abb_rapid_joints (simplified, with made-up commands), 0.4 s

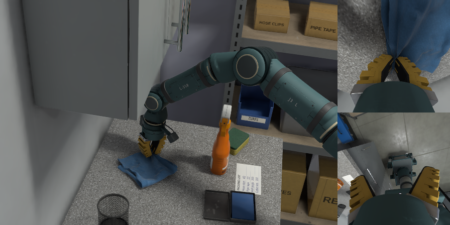R joints -43 36 -9 104 -14 53 44, 459 75 248, 0 0 -100, 0 -100 0, 87. L joints 52 52 -34 67 21 46 151, 263 769 17, -7 5 -100, -78 62 8, 3. Torso joints 184. Camera -905 384 1058, 78 22 -59, 31 -95 5
T_ROB_R: MoveAbsJ [-42.7,36.5,-9.4,103.7,-13.7,52.5,44.1], v10, fine, tool0;
T_ROB_R: g_MoveTo 87.0;
T_ROB_L: MoveAbsJ [51.9,52.3,-34.2,66.9,20.7,46.4,151.3], v10, fine, tool0;
T_ROB_L: g_MoveTo 2.5;
Set_torso [183.6];

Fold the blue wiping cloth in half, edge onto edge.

T_ROB_L: g_MoveTo 20.1;
